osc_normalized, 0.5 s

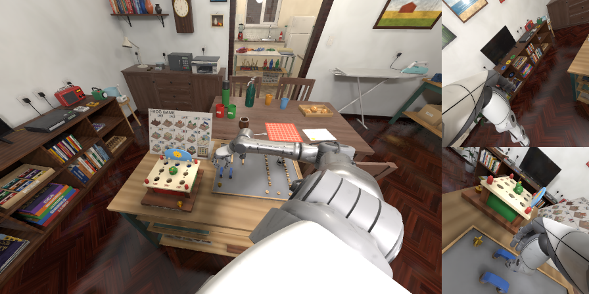R 515 -425 79, 0 0 -100, 76 65 0, 28, tips 15 29 135, 25 73 135, 7 72 136, -11 43 72. L 353 419 492, -1 0 -100, -97 -26 1, 104, tips 9 10 133, 25 -112 135, 6 -113 135, -11 -113 131. Base. Head -42 42. Camera 114 -56 719, 55 -50 -67, -67 -74 0

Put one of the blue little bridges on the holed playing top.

[0.002, 0.007, -0.133, -0.006, -0.012, -0.009, 0.47, 0.000, 0.000, 0.000, 0.000, 0.000, 0.000, 0.000, 0.000, 0.000, 0.000, 0.000, 0.000, 0.000, 0.000, 0.000, 0.000, 0.000, 0.000, -1.00, 0.000, 0.000, 0.000, 0.000, 0.000, 0.000, 0.000, 0.000, 0.000, 0.000, 0.000, 0.000, 0.000, 0.000, 0.000, 0.000, 0.000]
